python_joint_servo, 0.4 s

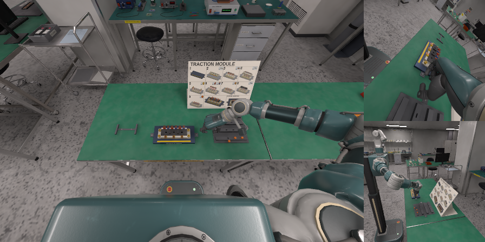R joints 73 63 -105 109 109 -43 -62, 391 -152 88, -6 -1 -100, -1 100 -1, 14, tips 17 26 107, 17 66 108, 6 44 74, -10 40 66, -21 39 60. Torso joints 785. Base. Head 0 60. Camera 120 -4 689, 50 0 -87, 0 -100 0
arm.servo_j([1.271, 1.104, -1.838, 1.899, 1.895, -0.742, -1.077])
arm.gripper.move(0.014)
arm.move_thumb(0.017, 0.026, 0.107)
arm.move_index(0.017, 0.066, 0.108)
arm.move_middle(0.006, 0.044, 0.074)
arm.move_ring(-0.010, 0.040, 0.066)
arm.move_little(-0.021, 0.039, 0.060)
torso.move(0.785)
base.move(0.000, 0.000, 0.000)
head.move(0.002, 1.050)

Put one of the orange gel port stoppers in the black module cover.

arm.servo_j([1.239, 1.238, -1.808, 1.768, 2.066, -0.915, -1.361])
arm.gripper.move(0.010)
arm.move_thumb(0.018, 0.030, 0.106)
arm.move_index(0.017, 0.064, 0.108)
arm.move_middle(0.006, 0.044, 0.075)
arm.move_ring(-0.010, 0.040, 0.067)
arm.move_little(-0.021, 0.039, 0.059)
